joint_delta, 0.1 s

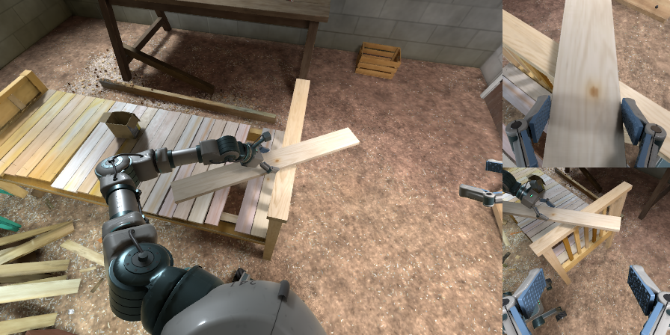R joints 61 59 -19 102 -74 87 -22, 501 -290 1248, 40 70 -59, 87 -49 0, 96. L joints 58 59 -70 110 -115 40 7, 549 180 947, 53 -51 -68, -70 -72 0, 83. Torso joints 397. Base. Head 26 57. Camera 63 30 1687, 48 23 -84, 43 -90 0

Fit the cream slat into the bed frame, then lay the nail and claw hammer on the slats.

R498501501501500499500500 L484521517490438501590490 T501 B500500500
